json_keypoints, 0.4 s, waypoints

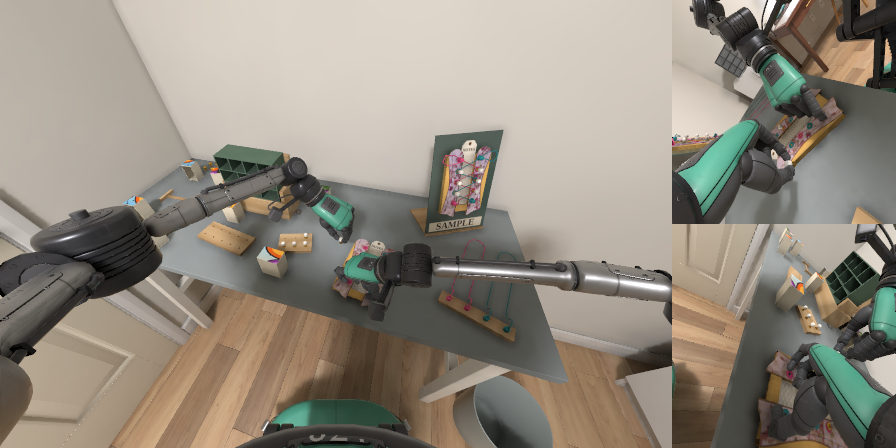R 394 -51 13, 3 -2 -100, 60 80 0, 35, tips 15 12 111, 15 82 112, 7 43 75, -10 40 66, -21 39 59. L 519 -12 68, 14 -16 -98, 50 86 -7, 0, tips 15 -36 124, 17 -57 125, 6 -45 63, -10 -42 56, -22 -41 51. Base. Head 0 41. Camera 119 0 538, 69 0 -72, 0 -100 0
{"right": {"points": [390.6, -49.2, 133.4, 377.6, -73.4, 13.4, 410.9, -29.6, 13.5], "thumb": [15.1, 12.3, 111.1], "index": [15.2, 81.6, 111.9], "middle": [6.6, 43.2, 74.7], "ring": [-9.6, 39.9, 65.6], "little": [-21.1, 38.9, 59.3]}, "left": {"points": [501.3, 7.1, 184.7, 523.9, -3.6, 66.9, 513.5, -21.2, 68.3], "thumb": [15.2, -35.5, 123.7], "index": [16.7, -57.2, 125.3], "middle": [6.4, -44.9, 63.0], "ring": [-10.2, -42.2, 56.4], "little": [-21.8, -41.4, 51.2]}, "base": [0.0, 0.0, 0.000], "head": [0.000, 0.720]}

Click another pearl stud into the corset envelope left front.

{"right": {"points": [390.5, -50.8, 125.0, 376.5, -75.8, 5.3, 409.6, -32.1, 4.9], "thumb": [15.0, 12.9, 112.1], "index": [15.4, 82.3, 113.4], "middle": [6.6, 43.2, 74.8], "ring": [-9.7, 40.0, 65.3], "little": [-20.9, 38.9, 59.3]}, "left": {"points": [483.7, -50.5, 161.2, 505.3, -63.5, 43.5, 494.2, -80.0, 44.9], "thumb": [16.1, -46.1, 120.6], "index": [18.0, -47.2, 121.9], "middle": [6.4, -45.1, 62.9], "ring": [-10.6, -42.5, 56.2], "little": [-21.4, -41.6, 50.9]}}
